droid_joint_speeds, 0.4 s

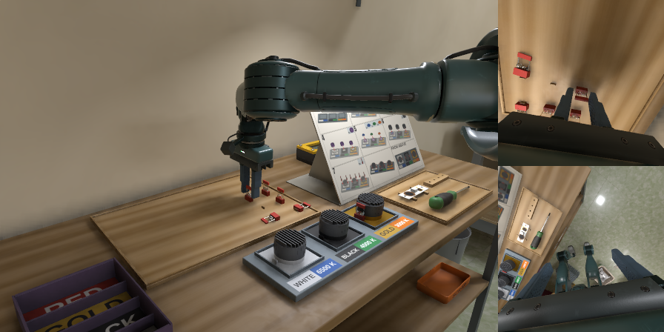R joints 117 36 -92 105 -65 98 -109, 399 -119 312, 0 0 -100, 0 -100 0, 110. L joints 73 83 -91 77 -88 72 -53, 385 586 35, 0 0 -100, 73 68 0, 29. Torso joints 397. Base. Camera -494 521 447, 93 7 -37, 8 -100 1

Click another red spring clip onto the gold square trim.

[0.00, 0.00, 0.00, 0.00, 0.00, 0.00, 0.00, 0.00, -0.04, -0.02, -0.02, -0.02, 0.01, -0.05, -0.01, 0.73, 0.000, 0.000, 0.000, 0.000]
